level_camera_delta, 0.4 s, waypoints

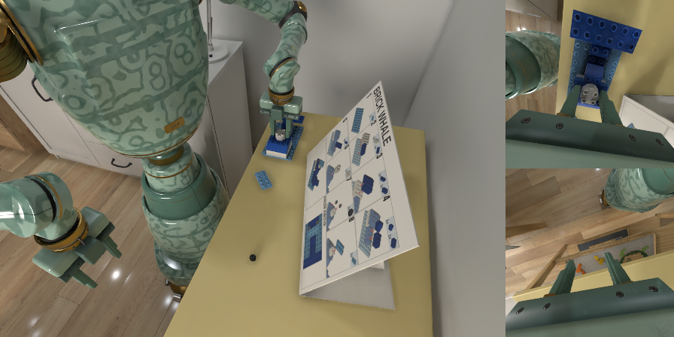R -326 517 233, 0 100 -1, 43 1 90, 55. L 45 581 671, -1 100 0, 94 0 -35, 35. Base. Camera 646, -5 74 67, 100 7 0

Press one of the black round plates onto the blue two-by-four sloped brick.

R500500500500500500500 L501493500500500500511 B500500500
